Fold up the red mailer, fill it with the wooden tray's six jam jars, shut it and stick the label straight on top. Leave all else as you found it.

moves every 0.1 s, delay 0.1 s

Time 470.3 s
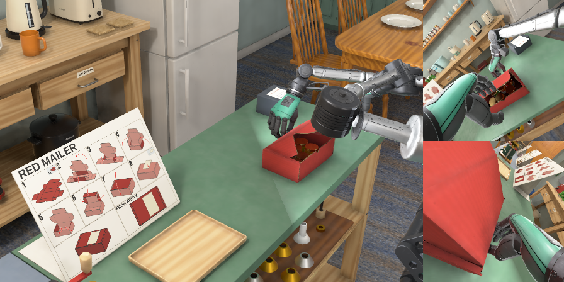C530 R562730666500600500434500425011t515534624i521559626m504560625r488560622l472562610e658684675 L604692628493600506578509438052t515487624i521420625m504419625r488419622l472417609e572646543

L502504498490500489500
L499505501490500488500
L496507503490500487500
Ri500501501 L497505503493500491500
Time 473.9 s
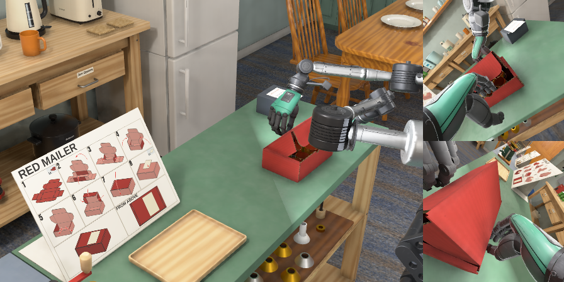C530 R562726666500600500434500425010t516534624i521559625m504560625r488560622l472562610e658681677 L598717633491599508578512438053t515487624i521420625m504417625r488419622l472417609e571658545

L495507504503500504500m500499500
L495507505503500504500
L495506505504500504500m500499500
L497503503
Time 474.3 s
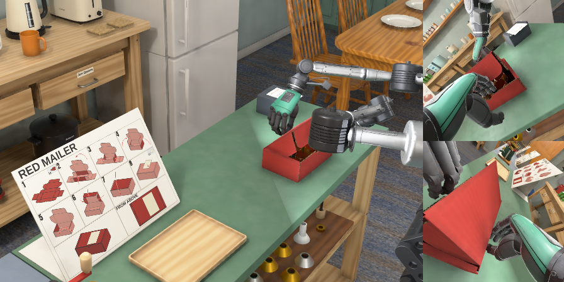C530 R562726666500600500434500425011t516534624i521560626m504560625r488560622l472562610e658681677 L595720635484598513577520439052t515487624i521420625m504419625r488419622l472417609e571660546

hold
Lm500498501
hold
R501498499
R500490500
R499481500
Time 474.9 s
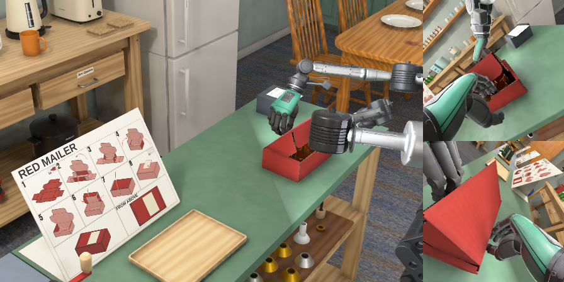C530 R562726666500600500434500425011t516534624i521560626m504560625r488560622l472562610e658681677 L594720636483597514576522439052t515487624i521420625m504419626r488419622l472417609e571660546

R502477497
R506476494 L499500500
R509477491i499500500 Lm500499500
R512477488
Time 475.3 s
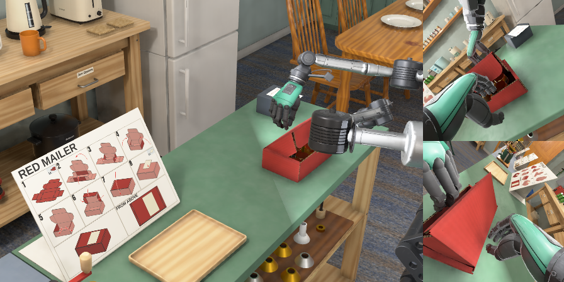C530 R565715663500600500434500424011t516534624i521560626m504560625r488560622l472562610e660678679 L594720636483597514576522439052t515487624i521420625m504420626r488419622l472417609e571660546

R514478487
R514479487 Lm500498500
R515482487e511494508
R515485487e511494508 L500500500500500501500
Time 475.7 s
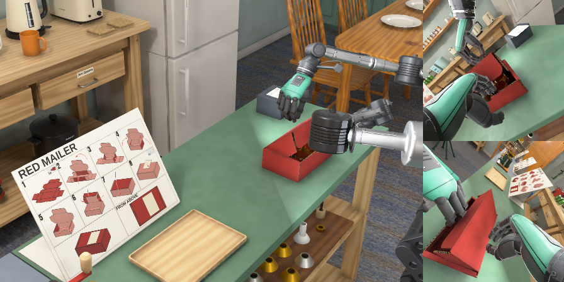C530 R570707658500600500434500424011t516534624i521560626m504560625r488560622l472562610e665677683 L594720636483597514576522439052t515487624i521420625m504420625r488419622l472417609e571660546

R513491489 L500501500
R511497491 L500501500501500501500m500497500
R508501493 L500502500502500502500
R505504495 L501503499502500503500
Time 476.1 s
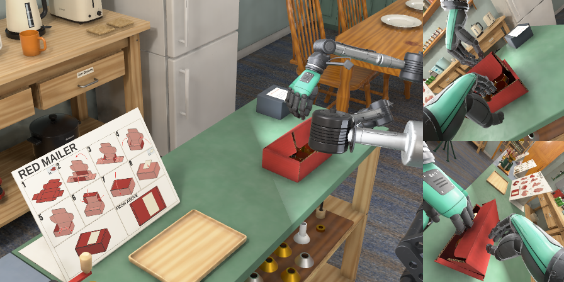C530 R575704654500600500435500424011t516534624i521560626m504560625r488560622l472562610e669676685 L594720636481597515576524439052t515487624i521420625m504420625r488419622l472417609e572660546

R504504497 L501503499503500503500
R504504497i501500500 L501503499504500504500
R503504497 L501504499504500505500
R503504497 L501504499505500506500
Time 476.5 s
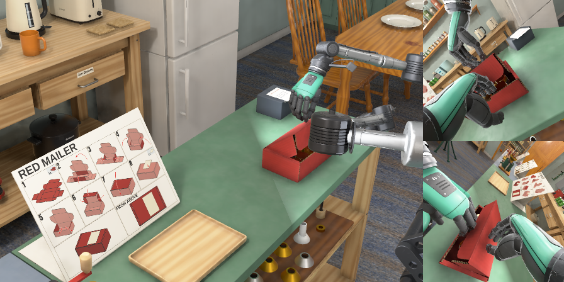C530 R577706652500600500434500425011t516534624i521559625m504560625r488560622l472562610e670677686 L595722635475595521574533441052t515487624i521420625m504420625r488419622l472417609e572662547

R503504497 L501504500505500506500e502502506
R503504498 L501505499505500506500e502502506
R503504498 L500505499505500507500m500497500e502504506
R503504498 L501504499505500507500e502505506
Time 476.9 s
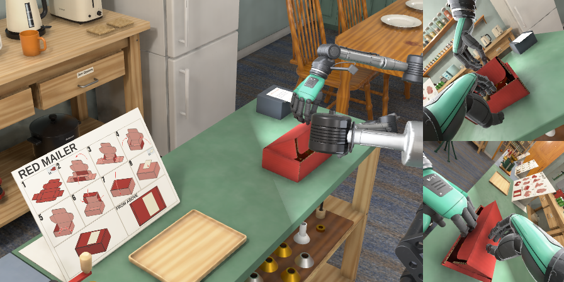C530 R578707652500600500434500424011t516534624i521560625m504560625r488560622l472562610e671678686 L595724635467590527571543444052t515487624i521420625m504420625r488419622l472417609e573663550

R502503498 L501502500504500504500m499496500
hold
hold
Lm500496501
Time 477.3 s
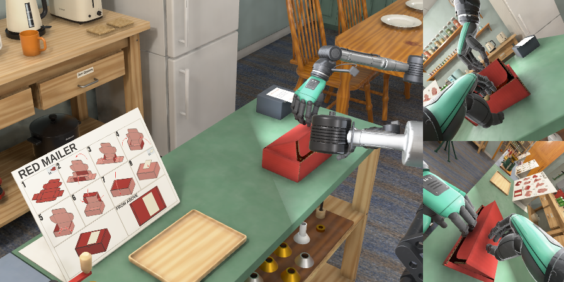C530 R579708651500600500434500424011t516534624i521560625m504560625r488560622l472562610e671679686 L595724635462587531568549446052t515487624i521420625m504420625r488419622l472417609e573665551

L499500501
R502503499 L499501500502500503500
R503506497 L500502500504500505500
R504507497 L501503499504500506500
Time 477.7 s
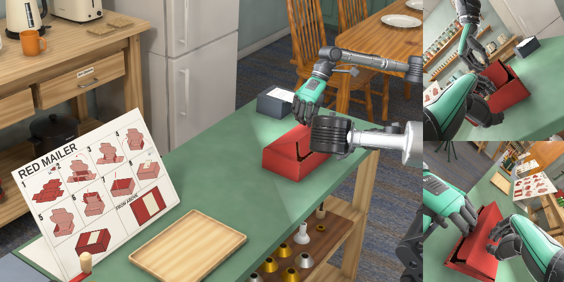C530 R579709651500600500434500424011t516534624i521559625m504560625r488560622l472562610e672679686 L595725635459585533566553447052t515487624i521420625m504419626r488419622l472417609e573666552

R504506497 L501502499504500505500
R504507497 L502500498503500503500
R504507497 L504498497
R505508496i500501500 L507496493499500499500
